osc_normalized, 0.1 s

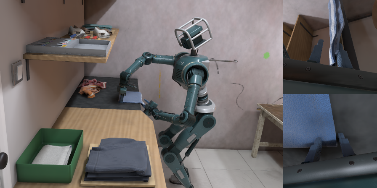R 542 2 822, 8 -22 -97, -1 98 -22, 41. L 364 -17 801, 46 -88 13, 51 14 -85, 32. Base. Camera 516 1964 1516, -6 -95 -31, -100 4 6

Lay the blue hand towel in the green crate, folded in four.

[0.000, 0.000, -0.011, 0.000, 0.000, 0.000, 0.25, 0.000, 0.000, 0.000, 0.000, 0.000, 0.000, 0.49, 0.000, 0.000, 0.000]
